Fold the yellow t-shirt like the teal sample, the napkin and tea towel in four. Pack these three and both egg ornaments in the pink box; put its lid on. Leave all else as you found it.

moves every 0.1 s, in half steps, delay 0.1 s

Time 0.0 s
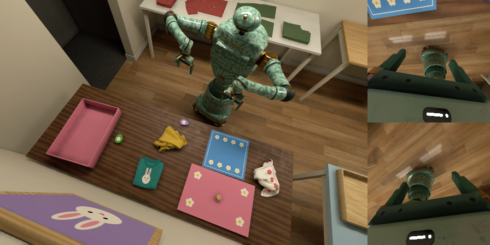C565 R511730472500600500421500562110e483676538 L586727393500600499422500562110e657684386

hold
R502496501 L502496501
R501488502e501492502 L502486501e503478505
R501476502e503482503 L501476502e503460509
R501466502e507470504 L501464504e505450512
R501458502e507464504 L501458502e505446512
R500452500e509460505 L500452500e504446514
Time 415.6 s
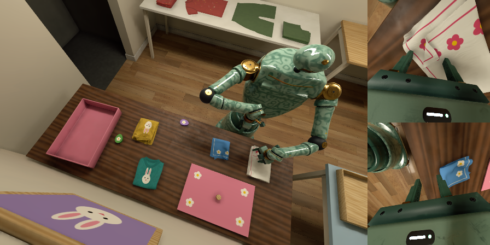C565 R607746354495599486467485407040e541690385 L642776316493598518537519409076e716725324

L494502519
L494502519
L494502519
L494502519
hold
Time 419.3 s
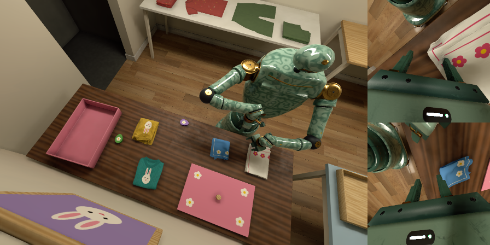C565 R607746354495599486467485407040e541690385 L633776337492598519537520409076e710727326

hold
hold
L498498506
L496500511
L493500515
L493500515
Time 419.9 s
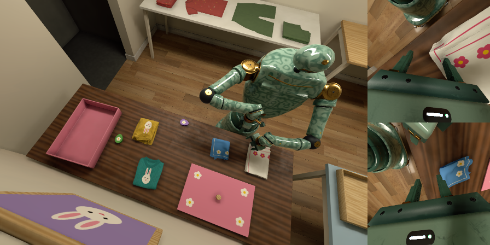C565 R607746354495599486467485407040e541690385 L633776339492598519537520409076e709727327

L493498515
L495500517
L495500517e492508506
L495498517e492508506
L492498519
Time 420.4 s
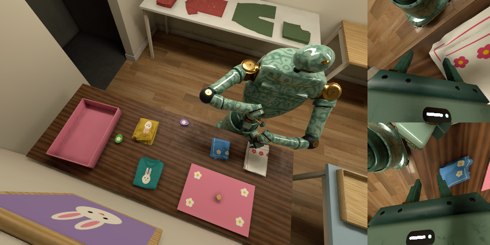C565 R607746354495599486467485407040e541690385 L631776343492598519537520409076e707728328

L493498517
L495494515
L496488513
L496480511
L495474509
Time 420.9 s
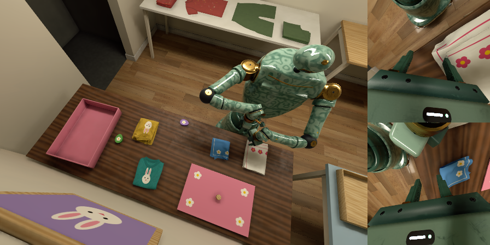C565 R607746354495599486467485407040e541690385 L629774347492598519537520409076e705728328

L498482506
L499492502
hold
hold
L514488483489496495492
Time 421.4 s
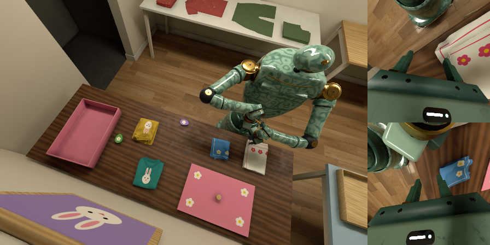C565 R607746354495599486467485407040e541690385 L629771348492598519537520409076e704726327

L527478466480490490485
L533478460476488489500
L533484460478488489496
L531492466486486491500
L530496470493484496497
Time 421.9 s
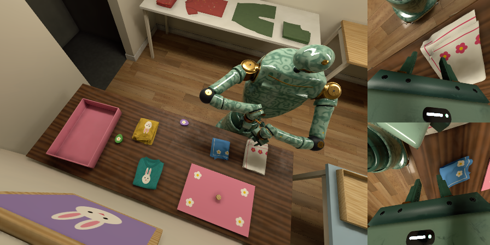C565 R607746354495599486467485407040e541690385 L636767339499600502546502411057e706719322

L530500471498482499500
L529500473500482500496
L530500476500482500500
L528498477500484500500e530502499
L517498486500490500500
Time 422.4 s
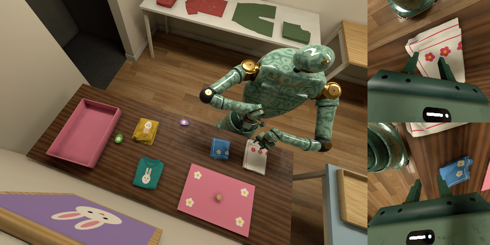C565 R607746354495599486467485407040e541690385 L644767332500600500560500420050e714717320

hold
hold
hold
hold
R472514481502500499500 L499500496500490500500
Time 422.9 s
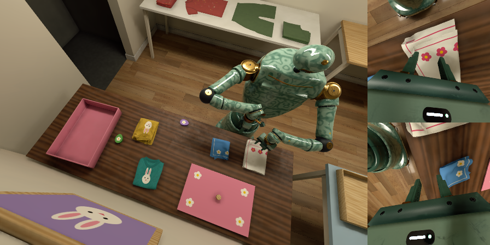C565 R607746354495599486467485407040e541690385 L645767331500600500562500422050e717717320

R445528462507500498500 L498502493500482500497
R436534457509500499500 L498504493501478498500
R440534458507500498497 L498504493501478498500
R445534462507500498500 L500504494500478500500
R450532466507500498500 L500506494498478499500
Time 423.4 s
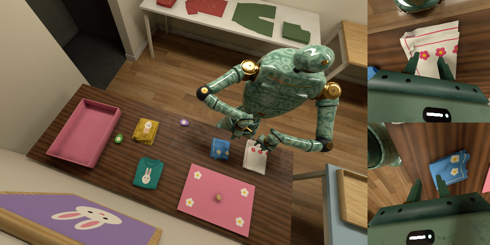C565 R594754345497600492466491406037e538695392 L644767329500600501575500433047e716716319

R457532470507500498500 L498506493500478500500
R463532472507500498500 L498506493500478500497
R470532476507500498500 L499508496500478500500
R475532480505500497500 L499508496500480500500
R480532483 L499510496500482500500
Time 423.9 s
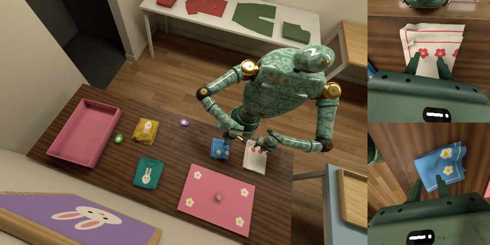C565 R583763337500600499466499406037e538699393 L644770327500600501587500450044e716716319

R482532484 L499512498498484499500
R484534485 L499516498500486500500
R487532488 L499516498500488500500
R492530491 L501516498500488500500
R495526494 L500514500499488502500
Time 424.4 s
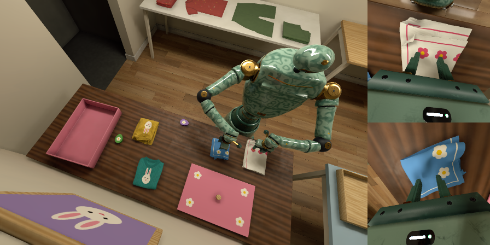C565 R579772333500600500466500406037e539704393 L644774326500600500593500463044e716718320

R497522497 L500514500499492502500
R498518499 L500512500
R500518500 L500512500
R501516502 L500512500
R502512501 L502512501
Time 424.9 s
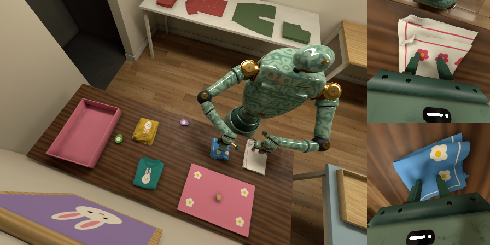C565 R578778332500600500466500406037e541708393 L643777326499600500594501467044e716720321

R500510500 L501510502
R500506500500500500497
R499506502500500500509 L500504500
hold
hold
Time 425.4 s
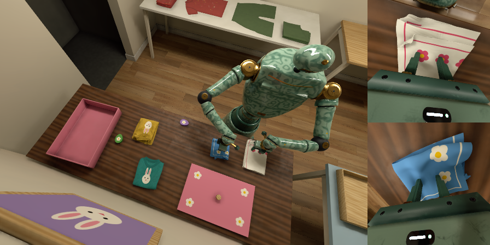C565 R578779332500600499466500406035e541708393 L644779326499600500594501467044e716721322

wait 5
R504506516 L502504507
R508506530 L504504514
R511506539502502501500 L507504519
R511506541 L507504519
R511506539500502500500 L507504517
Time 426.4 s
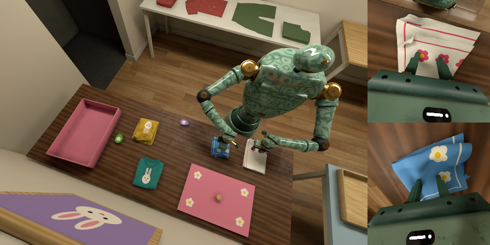C565 R580779337500600499466499406035e540708395 L644779327499600500594501467044e717722322

R509506538500502500500 L507504517
R509506540 L507504519
R509506540502502501500 L507504519
R511506539 L507502519
R511506539 L507502519
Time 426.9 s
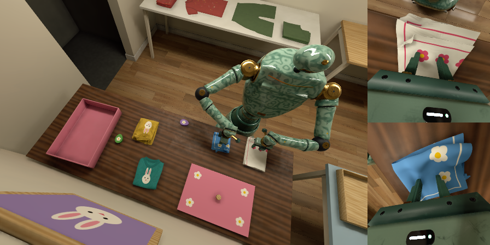C565 R582779346500600499464499407035e537708400 L646779331499600500594501467044e718722322

R509506540500502500500 L507504519
R509504540 L507504519501500498500e502510507
R511506541 L507502519
R511506539502502499500 L505502518
R511504539 L505504518
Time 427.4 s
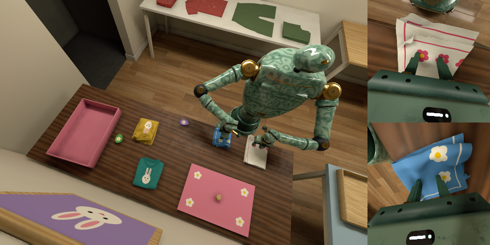C565 R585779355500600499463499407035e535708406 L647779336500600500594500467044e718723323

R508504536500502500500 L505502516
R505504525 L505502512
hold
hold
hold
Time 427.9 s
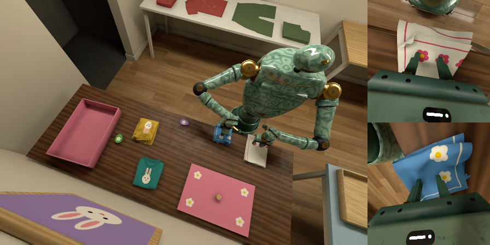C565 R586779361500600499462499408035e534707409 L648779338500600500594500467044e719723323

hold
hold
R501492502502500501503 L502490501500496500500
R502478501500498500500 L502478501500494500503
R501474496498498501500 L501476498499488502500
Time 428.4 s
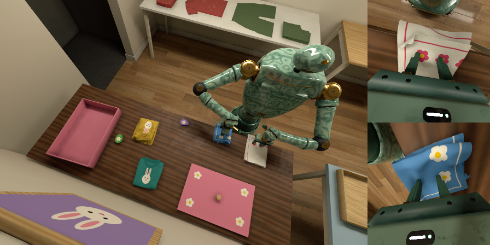C565 R586779362500600500462500408038e534707409 L648778338500600500595500468044e719723323

R501478496495498503500 L501480496497482503500
R502484492491498503500 L502484494494478506500
R501486490489498503504 L502486492491474508504
R504488489489498503500 L504486493489472507500
R504488487488500505500 L504488493489472507500
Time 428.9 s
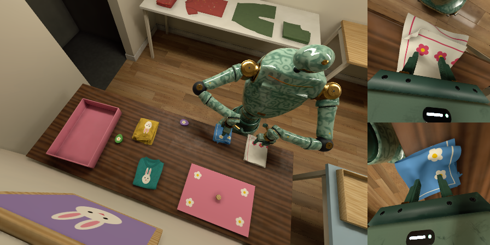C565 R587774360498600494464493407042e533705409 L648773337496600495599504485051e721720321

R504490487488500505500 L506490494491472510500
R507490485488498505504 L509490492491472510504
R509490486488498505500 L511490493489472507500
R507492483488498505500 L511490493489472507500
R508494481488498505500 L511492491491472508500
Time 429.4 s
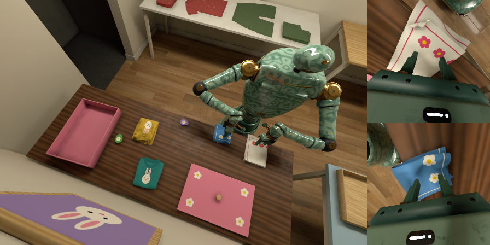C565 R588771356494598483465482408046e534706408 L650770335490598484599511510055e724718320

R510494482488498505504 L512494489491472508503
R512494481489500503500 L514494490489472507500
R513494479489500503500 L515494492489472507500e513506504
R511496478488498505500 L517496491491474508500e515508505
R512498481488498505500 L517498491491474508500
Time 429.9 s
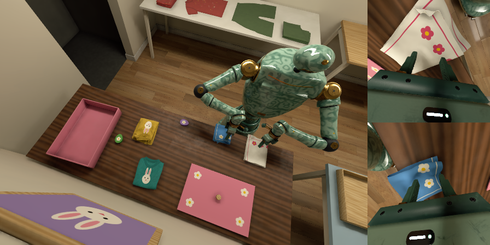C565 R591769351490596473467471410050e535708405 L653768332489596473592521534058e727718321

R508498488 L510498495494484505500
L502498499498494501503
R500500500
hold
hold
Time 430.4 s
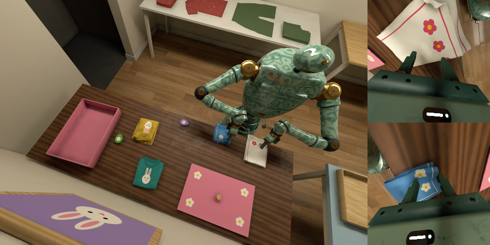C565 R592769348489594467468466412050e537709403 L656768331488594467586526545061e729719321

hold
B496499500
B486495499
B472491498
B459487497
